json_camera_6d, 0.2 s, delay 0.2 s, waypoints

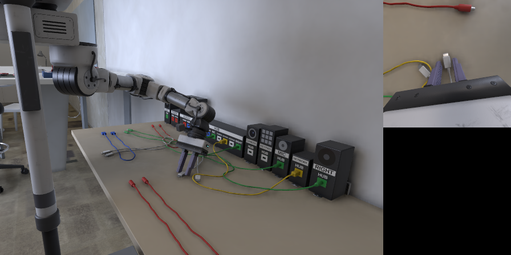R -27 152 849, -33 93 -18, -82 -19 55, 26. Base. Camera 380, 4 -97 -25
{"arm": {"position": [-0.027, 0.152, 0.849], "rotation": [-0.474, -0.325, -0.818, -0.816, -0.187, 0.547], "gripper": 0.026}, "base": [0.000, 0.000, 0.000]}

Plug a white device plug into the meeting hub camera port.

{"arm": {"position": [-0.027, 0.152, 0.849], "rotation": [-0.478, -0.334, -0.812, -0.811, -0.188, 0.554], "gripper": 0.000}, "base": [0.000, 0.000, 0.000]}
